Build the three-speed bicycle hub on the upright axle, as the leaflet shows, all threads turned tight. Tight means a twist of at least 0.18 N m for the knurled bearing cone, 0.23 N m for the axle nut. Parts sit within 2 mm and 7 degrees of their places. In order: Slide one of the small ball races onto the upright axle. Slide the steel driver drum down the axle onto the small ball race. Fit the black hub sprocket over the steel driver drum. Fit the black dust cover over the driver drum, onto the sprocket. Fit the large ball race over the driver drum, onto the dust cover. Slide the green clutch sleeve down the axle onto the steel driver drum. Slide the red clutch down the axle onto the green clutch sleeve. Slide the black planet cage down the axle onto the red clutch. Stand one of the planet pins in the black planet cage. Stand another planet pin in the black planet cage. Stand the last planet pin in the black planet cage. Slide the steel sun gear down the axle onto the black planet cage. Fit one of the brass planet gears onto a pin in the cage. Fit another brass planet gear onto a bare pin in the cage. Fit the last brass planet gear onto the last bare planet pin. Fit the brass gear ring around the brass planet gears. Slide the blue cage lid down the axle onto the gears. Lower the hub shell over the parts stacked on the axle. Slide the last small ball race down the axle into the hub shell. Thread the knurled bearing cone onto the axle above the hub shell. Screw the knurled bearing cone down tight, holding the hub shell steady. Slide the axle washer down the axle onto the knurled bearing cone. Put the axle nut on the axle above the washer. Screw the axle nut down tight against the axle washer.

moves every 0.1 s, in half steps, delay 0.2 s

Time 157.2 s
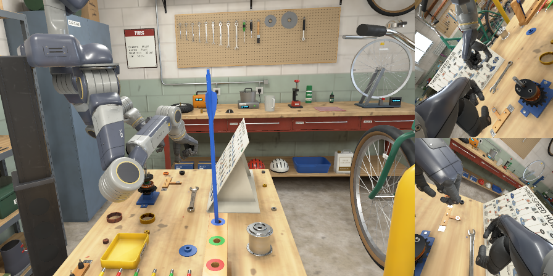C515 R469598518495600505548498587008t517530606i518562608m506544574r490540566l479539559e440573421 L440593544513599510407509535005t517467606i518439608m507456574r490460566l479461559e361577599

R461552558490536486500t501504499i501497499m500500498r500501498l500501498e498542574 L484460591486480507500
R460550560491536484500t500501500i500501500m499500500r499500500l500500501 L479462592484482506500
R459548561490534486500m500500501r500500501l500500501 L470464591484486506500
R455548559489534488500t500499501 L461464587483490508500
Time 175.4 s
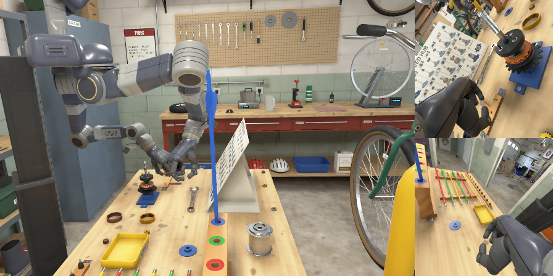C515 R477597471516597479420500440004t518533606i518561608m507544574r490540566l479539560e485505440 L447625550517597516418506556006t517468606i518438608m507456574r490460566l479461560e346585586

L502526482
L501528488
L497524493
R497498501 L498518499500500500500
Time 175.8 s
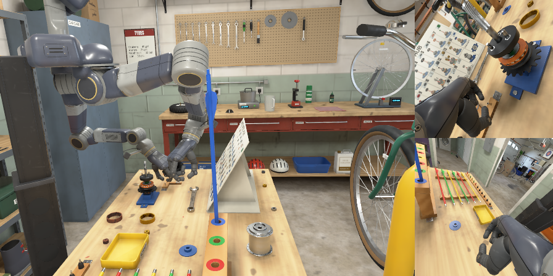C515 R477597471516597479420500440004t518533606i518561608m507544574r490540566l479539560e485505440 L448630547517597516418505556006t517468606i518438608m507456574r490460566l479461560e347586584

L497512501
hold
L497500501
hold
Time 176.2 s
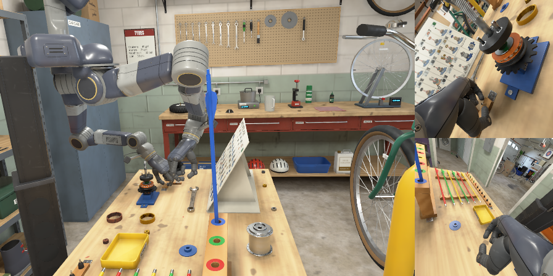C515 R477597471516597479420500440004t518533606i518561608m507544574r490540566l479539560e485504440 L448634546517597516418505556006t517468606i518438608m507456574r490460566l479461560e347586583

Lt500495500i500505500
L497500501
hold
Li500505500
Li500505500
Lt500499500
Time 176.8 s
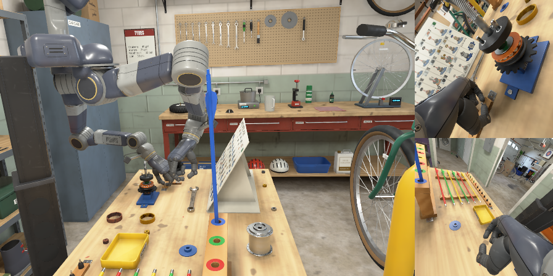C515 R477597471516597479420500440004t518533606i518561608m507544574r490540566l479539560e485504440 L448634546517597516418505557000t517464606i518442608m507456574r490460566l479461560e347586583

Lt500501500i500502500
Lt500500499i500501499l500500499
Lt501499498i501502498m500500497r500500497l500500497
Lt501497498i501503498
